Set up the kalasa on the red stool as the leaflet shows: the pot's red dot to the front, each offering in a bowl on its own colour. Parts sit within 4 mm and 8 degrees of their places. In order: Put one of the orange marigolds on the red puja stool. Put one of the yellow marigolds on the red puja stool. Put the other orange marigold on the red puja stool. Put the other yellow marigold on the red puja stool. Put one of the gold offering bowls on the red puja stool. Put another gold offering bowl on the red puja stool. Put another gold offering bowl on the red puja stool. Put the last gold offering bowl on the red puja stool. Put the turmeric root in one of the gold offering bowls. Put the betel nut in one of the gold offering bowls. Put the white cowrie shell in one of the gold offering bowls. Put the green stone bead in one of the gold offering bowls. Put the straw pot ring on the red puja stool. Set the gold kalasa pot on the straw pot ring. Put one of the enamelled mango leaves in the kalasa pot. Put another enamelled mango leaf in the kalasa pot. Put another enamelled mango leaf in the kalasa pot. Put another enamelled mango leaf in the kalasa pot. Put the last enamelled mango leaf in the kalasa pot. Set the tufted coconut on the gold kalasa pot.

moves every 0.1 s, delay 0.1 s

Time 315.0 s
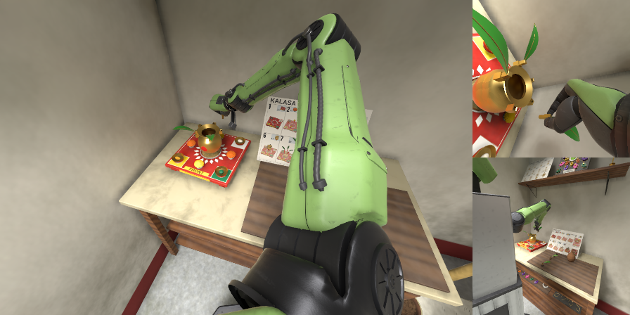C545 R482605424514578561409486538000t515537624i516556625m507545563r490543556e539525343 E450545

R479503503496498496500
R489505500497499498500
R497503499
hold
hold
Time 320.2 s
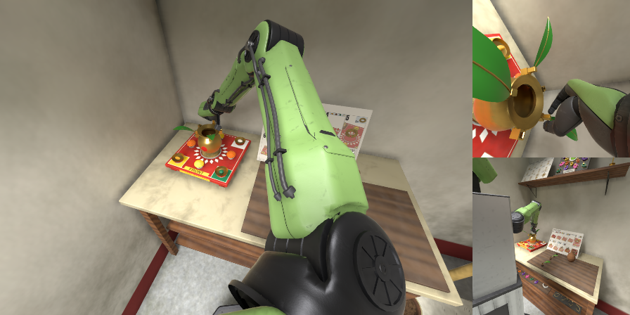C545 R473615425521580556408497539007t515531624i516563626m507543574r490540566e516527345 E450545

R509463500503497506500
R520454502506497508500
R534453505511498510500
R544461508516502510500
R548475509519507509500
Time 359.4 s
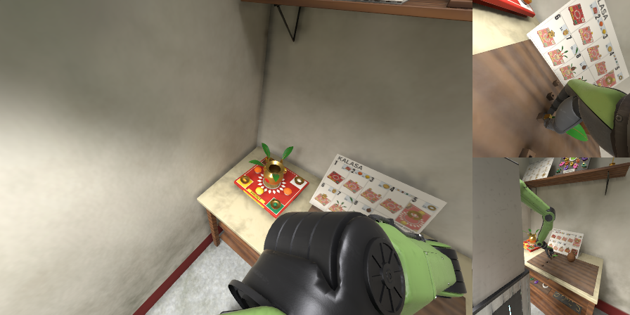C545 R604711316527593475566501575001t515536624i516559625m506544574r490541566e592601276 E450545

Rt500502500
Rt500503499i500496499
Rt501507497i501491497m500500497r500500497
hold
Rm500500497r500500497
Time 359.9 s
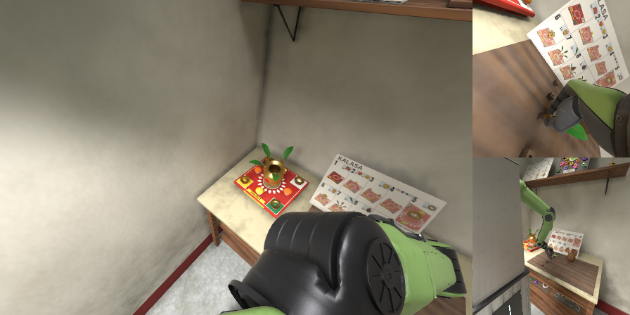C545 R604711316527593475566501575000t515538624i516558625m506544573r490541564e592601276 E450545

Rt500507498i501493498m500500497r500500497
R500499500m500500497
Rm500500497r500500497
hold
R500500500m500500497r500501497
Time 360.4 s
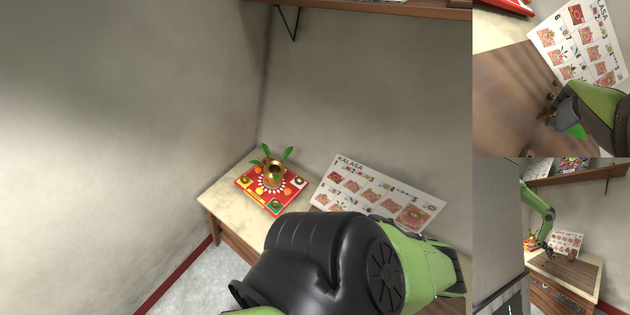C545 R604711316527593475566501575000t515538624i516558625m506544568r490541560e592601276 E450545

hold
R500498500
R500494499501499500500m500500497r500501498
R499489500
R499487501501499500500
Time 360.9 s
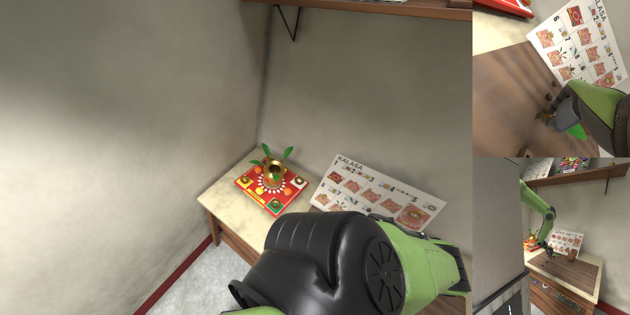C545 R604709316527593476566501576000t515538624i516558625m507545565r490542557e593600277 E450545

R495486507501498500500
R488487517502496500500
R481489528501493499500
R475490537500490498500
R473490543500489496500
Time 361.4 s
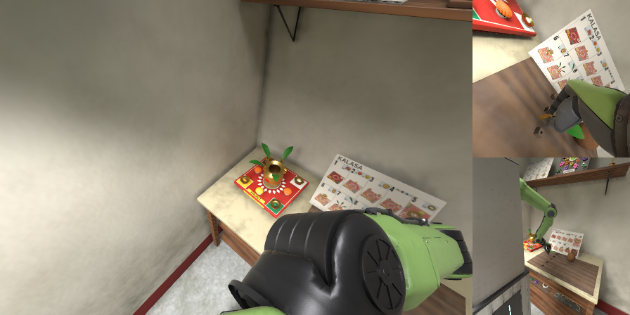C545 R598702326530593481558498581000t515538624i516558625m507545563r490542556e595595282 E450545

R472489544500489495500
R473488544500491495500
R474486545501492495500
R476484544501494494500
R478481544501496493500
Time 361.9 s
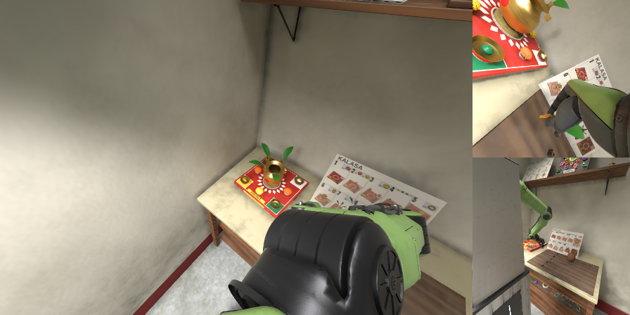C545 R583696350541590487543493590000t515538624i516558625m507545563r490542556e588600293 E450545

R480478544502498493500
R482474544502500493500
R484472542502502493500t502507498m500501499r500501500
R487469541502503494500
R487467541502504495500
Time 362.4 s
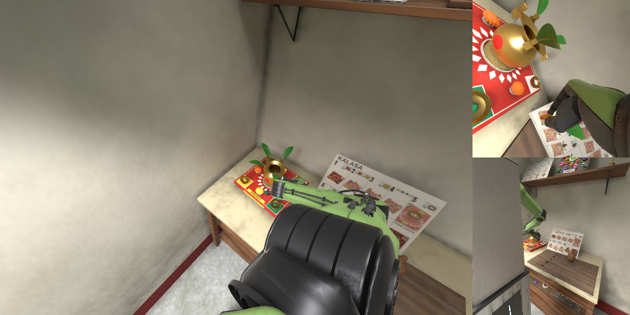C545 R574683374553584489541486590000t515538624i516558625m507545563r490543556e577605305 E450545

R487467540501504496500
R485469540500504499500
R482473541499503502500
R483480538497502504500
R487491533496500505500
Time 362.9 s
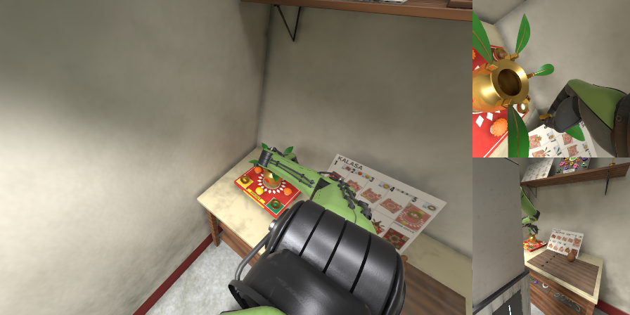C545 R565666397553583485547486587000t516538624i516558625m507546563r490543556e563606318 E450545

R492500525496499505500
R496504514498499504500
R498504506499499502500
hold
hold
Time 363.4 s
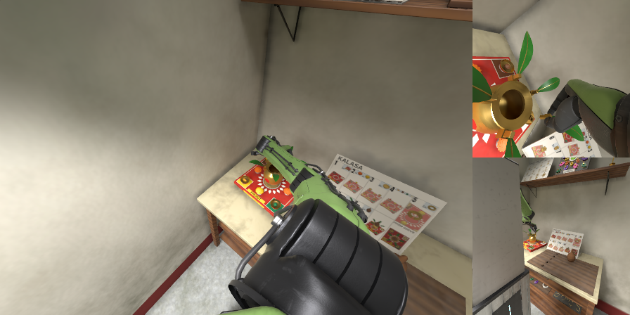C545 R562667406547586480547495588000t516538624i516558625m507546563r490543556e551605326 E450545

R499500500501500500500
hold
hold
hold
R501503500499501501500
R501507500499502502500
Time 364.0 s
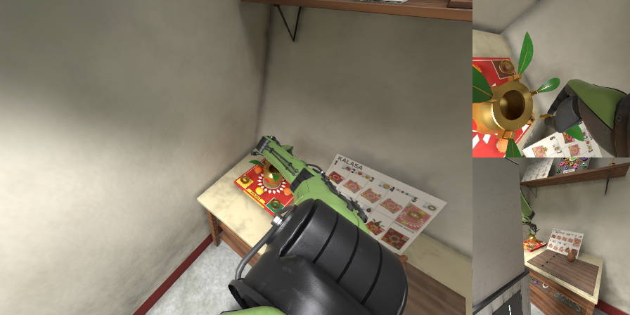C545 R561667406547586481547494588000t516538624i516558625m507546563r490543556e551605326 E450545

R500509500498503503500
R500509500497504503500
R500508499
R500506499500500501500
R500505499
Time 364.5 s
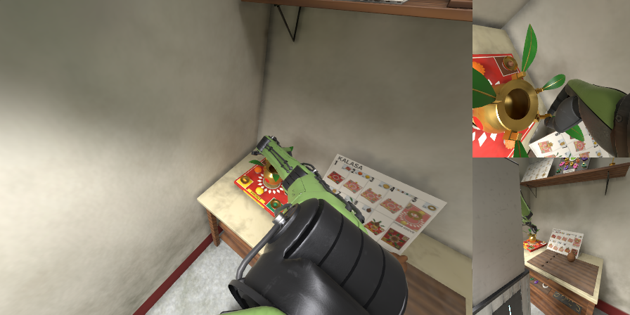C545 R562671406542587475552499585000t516538624i516558625m507546563r490543556e546606328 E450545

R500504499500498500500
Rt500507498
R500501500500500500500
hold
hold
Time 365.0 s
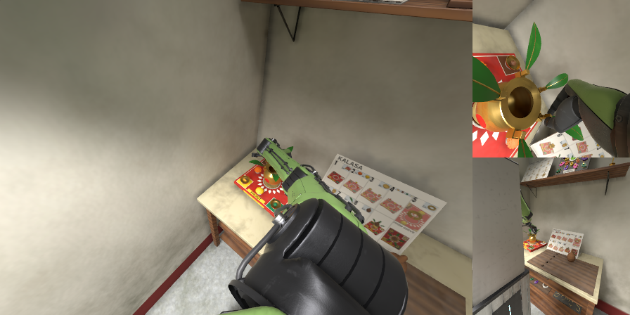C545 R562673406542587476550500586000t515538624i516558625m507546563r490543556e546606328 E450545

hold
R499501500500499500500
R500504500
R500505500500498501500
R500504500
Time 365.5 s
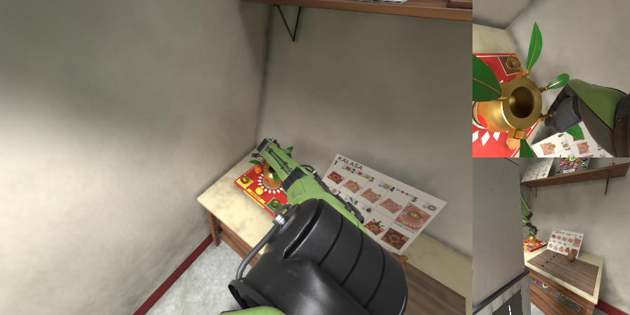C545 R562674406542588476550500587000t515538624i516558625m507546563r490543556e545606328 E450545

hold
R500501500
hold
R500500500
Rt501505498i501495498
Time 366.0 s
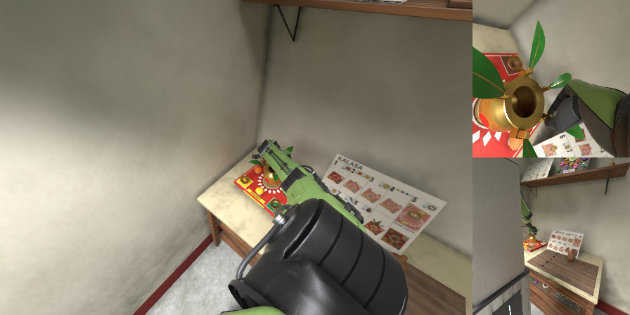C545 R562676406542588477549500587000t515538624i516558625m507546563r490543556e545607327 E450545

Rt500502499i500498499
Rt500499500i500501500
Rt500498500i500502500
Rt500497500i499503500
Rt500497500i499503500
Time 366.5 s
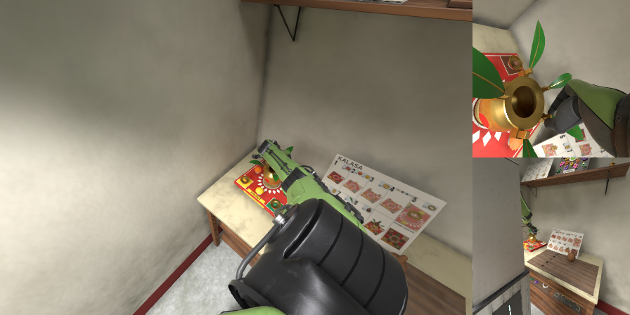C545 R562676406542588477549500587002t515536624i516559625m507546563r490543556e545607327 E450545

Rt500496500m500500501r500499501
Rm500499505r500498505
Rt501497500i500501500m500498507r500499505
Rm500497506r500499505
Rm500500505r500499505
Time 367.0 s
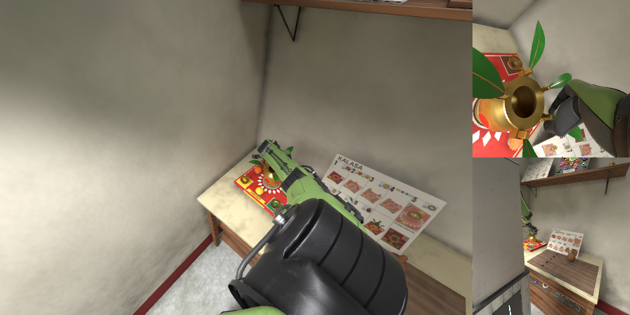C545 R562676406542588477549500587007t515531624i515563625m507544568r490542560e545607327 E450545

Rm499500505r500499505
Rm499501504
R500499500
R500493500500500499500
R499485500500500497500
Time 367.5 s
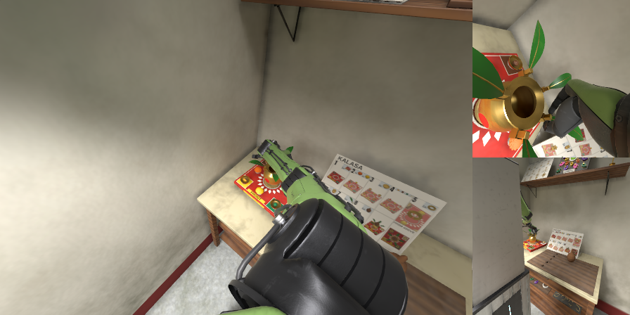C545 R562675406542588477549500587008t515531624i516563625m506544574r490541566e545607327 E450545

R499474499500501496500
R499467499500502495500
R500470500500502495500
R500479500
R499489499499501498500
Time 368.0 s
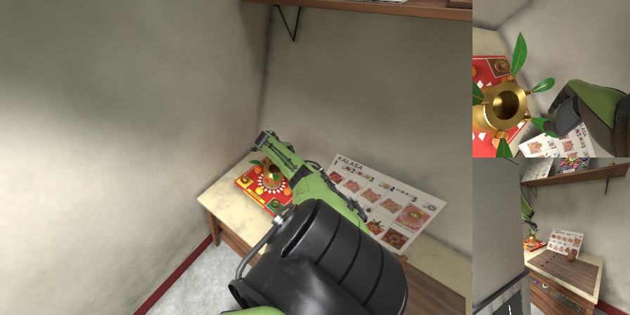C545 R562661406548584476550496586008t515531624i516563625m506544574r490541566e550604328 E450545

hold
R500500500500500500500
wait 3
Rt499495502i500507502m500500505r500499501
Rt499483503i500517502m499504521r500498514
Rt500470501i502532501m498525542r499507538
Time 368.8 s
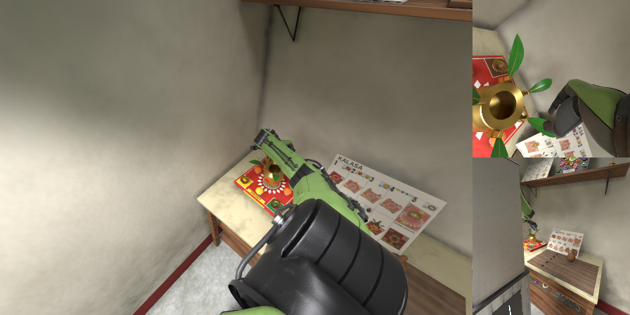C545 R562660406549584476551496586009t515530624i516564626m506543575r490541566e550603328 E450545

Rt501466498i505534498m498548544r497544553
Rt501473496i503522497m499557528r497561541
Ri504512497m500534511r499552517
Rm500518500r500524501
Rm500507499r500513498
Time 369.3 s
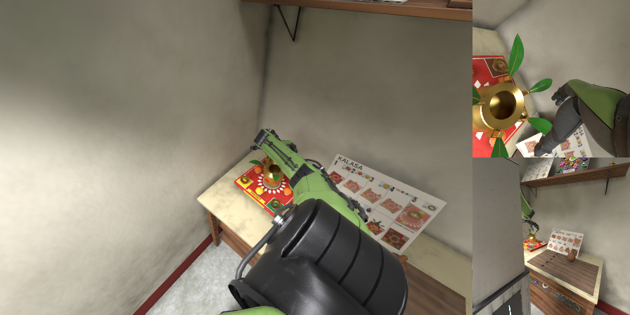C545 R562660406549584476551496586096t515490623i520603625m504599626r487593624e550603328 E450545

Rm500506499
Rr500506499
hold
hold
R504498497497498498500
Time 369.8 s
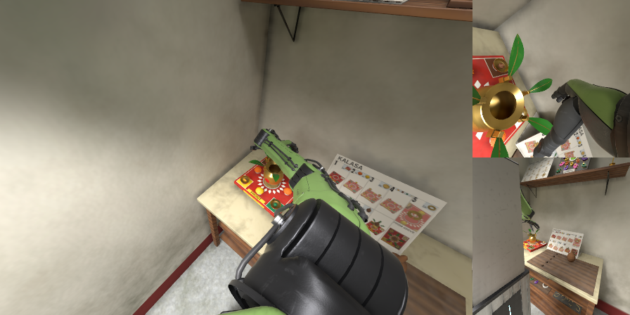C545 R562660406549584476551496586096t515488623i521606624m504606625r488607622e550603328 E450545

R509496494494496495500
R516493490489493491500
R522491485484489487500
R526489482479487484500
R528489480477487483500
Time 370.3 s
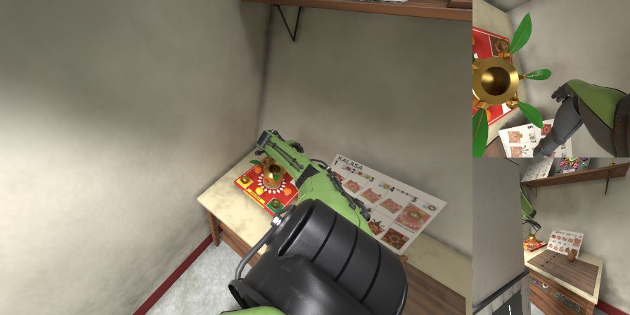C545 R570656401566568468538506592096t515488623i521606624m504606625r488607622e554602327 E450545

R527490480476488483500
R527491480475488484500
R526493480474488484500
R525494479474489485500
R525496479474489485500
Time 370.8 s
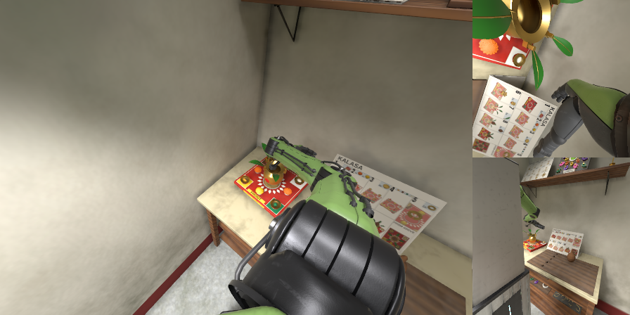C545 R586650390589527464523541588096t515488623i521606624m504606625r488607622e563600323 E450545

R524498480473489486500
R523501480472490487500
R522503480472490488500
R521505480472490489500
R521505480472490489500
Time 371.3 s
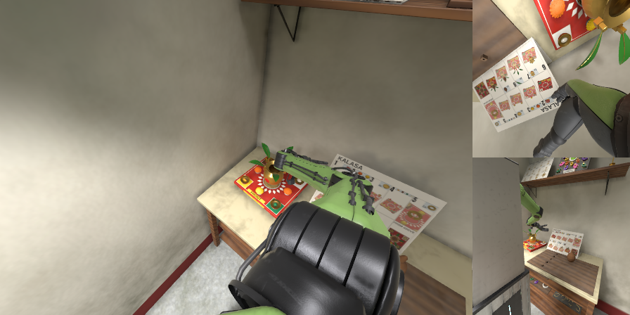C545 R599648379597487481522575562096t515488623i521606624m504606625r488607622e571599318 E450545

R522506480472491490500
R522507480471491490500
R522508480471491490500
R522508480471491491500
R522508480471491491500
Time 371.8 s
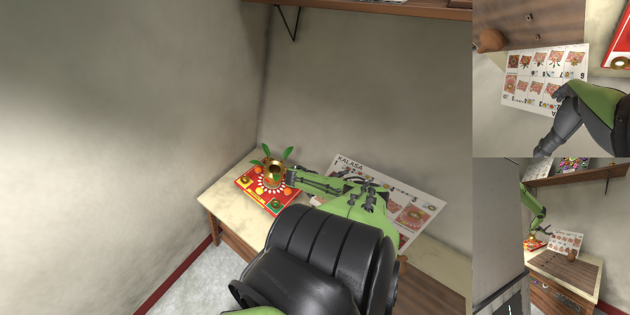C545 R612651370593466512531593519096t515488623i521606624m504606625r488607622e577599311 E450545

R522508479470492491500
R522508479470492491500
R521507479471493492500
R521507479470493492500
R521507479470493492500
